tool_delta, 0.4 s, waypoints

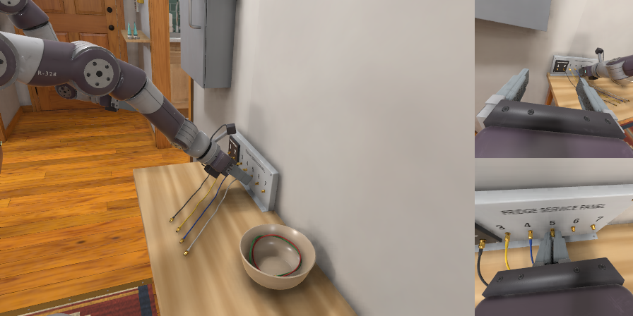R 54 457 779, 76 62 17, 35 -19 -92, 8. L -267 314 961, 98 18 5, 6 -4 -100, 94. Base. Camera 499, 3 45 89, 100 -7 0

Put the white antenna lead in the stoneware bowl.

R501499500499499497514 L500500500500500500500 B500500500
